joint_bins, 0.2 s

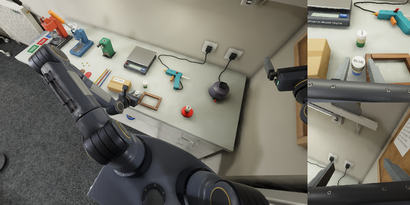R joints -12 -10 -8 127 -2 -14 135, 497 -219 476, 97 16 -18, 22 -88 42, 110. L joints 61 56 14 132 -34 -56 140, 407 319 41, 83 -5 -56, -5 -100 0, 39. Torso joints 532. Camera 31 28 777, 43 20 -88, 42 -91 0

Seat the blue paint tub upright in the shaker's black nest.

128 128 128 128 128 128 128 255 127 130 128 125 129 129 128 90 128
